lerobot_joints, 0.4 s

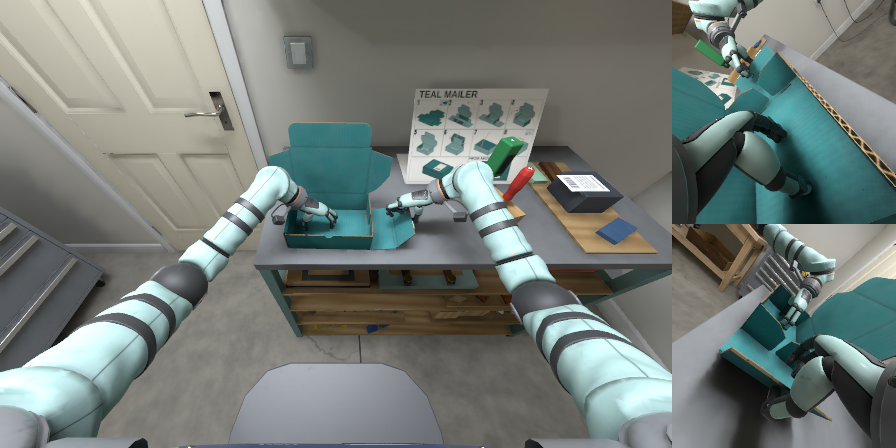R joints 41 31 -11 76 109 -100 -29, 535 -184 49, 3 17 -98, 19 97 17, 23, tips 16 16 90, 13 66 92, 5 37 62. L joints 49 19 -27 71 91 -91 -23, 535 50 14, 2 0 -100, -15 99 -1, 65, tips 13 0 104, 18 -77 105, 4 -77 105. Torso joints 281. Base. Head 0 46. Camera 114 -1 544, 63 0 -78, 0 -100 0
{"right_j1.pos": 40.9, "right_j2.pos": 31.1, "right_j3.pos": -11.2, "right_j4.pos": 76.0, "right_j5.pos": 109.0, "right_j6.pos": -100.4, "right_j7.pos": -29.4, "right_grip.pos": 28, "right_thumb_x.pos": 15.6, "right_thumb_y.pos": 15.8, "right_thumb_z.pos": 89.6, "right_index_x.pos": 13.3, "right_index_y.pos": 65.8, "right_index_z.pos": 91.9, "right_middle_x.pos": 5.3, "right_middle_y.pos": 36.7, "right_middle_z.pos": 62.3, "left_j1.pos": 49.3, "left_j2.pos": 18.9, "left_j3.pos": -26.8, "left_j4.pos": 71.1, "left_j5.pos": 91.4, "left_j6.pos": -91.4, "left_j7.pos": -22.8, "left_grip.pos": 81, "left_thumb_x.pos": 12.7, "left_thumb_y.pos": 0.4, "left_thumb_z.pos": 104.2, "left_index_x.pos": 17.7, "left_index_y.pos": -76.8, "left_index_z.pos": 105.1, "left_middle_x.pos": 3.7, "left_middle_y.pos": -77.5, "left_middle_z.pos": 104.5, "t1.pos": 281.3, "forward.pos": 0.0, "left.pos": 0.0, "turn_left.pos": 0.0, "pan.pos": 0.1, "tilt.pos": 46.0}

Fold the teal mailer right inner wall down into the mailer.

{"right_j1.pos": 44.7, "right_j2.pos": 30.2, "right_j3.pos": -14.3, "right_j4.pos": 79.7, "right_j5.pos": 108.2, "right_j6.pos": -99.8, "right_j7.pos": -21.8, "right_grip.pos": 30, "right_thumb_x.pos": 13.3, "right_thumb_y.pos": 14.0, "right_thumb_z.pos": 90.2, "right_index_x.pos": 12.5, "right_index_y.pos": 65.5, "right_index_z.pos": 92.0, "right_middle_x.pos": 5.3, "right_middle_y.pos": 36.2, "right_middle_z.pos": 62.4, "left_j1.pos": 48.8, "left_j2.pos": 18.4, "left_j3.pos": -27.0, "left_j4.pos": 69.4, "left_j5.pos": 90.5, "left_j6.pos": -90.6, "left_j7.pos": -24.3, "left_grip.pos": 61, "left_thumb_x.pos": 12.5, "left_thumb_y.pos": -4.1, "left_thumb_z.pos": 104.4, "left_index_x.pos": 17.6, "left_index_y.pos": -75.0, "left_index_z.pos": 105.8, "left_middle_x.pos": 3.7, "left_middle_y.pos": -75.8, "left_middle_z.pos": 105.5, "t1.pos": 280.7, "forward.pos": 0.0, "left.pos": -0.1, "turn_left.pos": 0.0, "pan.pos": 0.2, "tilt.pos": 46.0}
